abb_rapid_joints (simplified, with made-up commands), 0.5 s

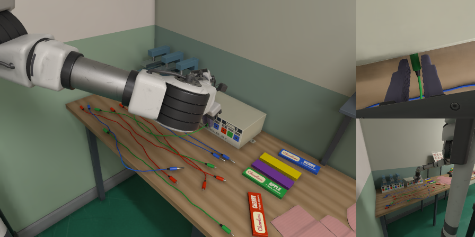R joints 58 79 -108 93 62 -56 45, 825 -99 56, 36 0 -93, -1 -100 0, 17. Torso joints 680. Base. Camera 152 -550 631, 61 55 -58, 70 -71 6
MoveAbsJ [58.2,79.2,-108.3,92.5,62.2,-56.4,45.4], v10, fine, tool0;
g_MoveTo 17.0;
Set_torso [680.1];
Set_base [0.0,0.0,0.0];

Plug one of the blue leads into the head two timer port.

MoveAbsJ [59.6,80.7,-107.2,96.1,62.9,-58.1,45.6], v30, fine, tool0;
g_MoveTo 23.0;
Set_base [0.1,0.0,0.0];
